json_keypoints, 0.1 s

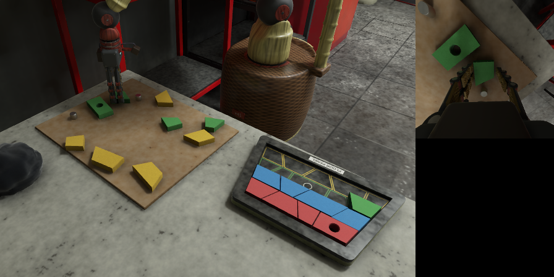R 528 -306 39, 0 0 -100, -72 -69 0, 60. Base. Camera 1138 609 709, -60 -49 -64, -65 76 2
{"arm": {"points": [527.8, -305.3, 159.2, 556.8, -278.2, 39.2, 499.6, -333.5, 39.3]}, "base": [0.0, 0.0, 0.000]}

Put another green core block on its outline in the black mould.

{"arm": {"points": [528.8, -306.0, 159.2, 552.2, -284.0, 39.1, 505.8, -328.9, 39.2]}}
